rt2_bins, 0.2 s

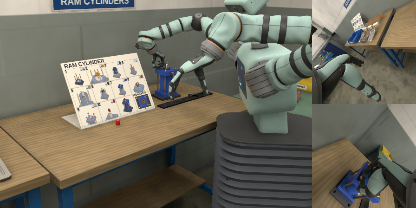R 484 -488 158, 0 0 -100, -74 -67 0, 2, tips 13 27 90, 16 48 92, 6 36 57. L 328 437 308, 0 0 -100, -94 -35 0, 81, tips 13 10 103, 18 -89 104, 3 -90 105. Base. Camera 346 1295 576, 8 -94 -33, -100 -9 1

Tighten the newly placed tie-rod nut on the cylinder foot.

0 128 129 127 129 128 65 250 127 124 129 127 131 129 128 128 128 128 128 128 128 128 128 0 128 128 128 128 128 128 128 128 128 128 128 128
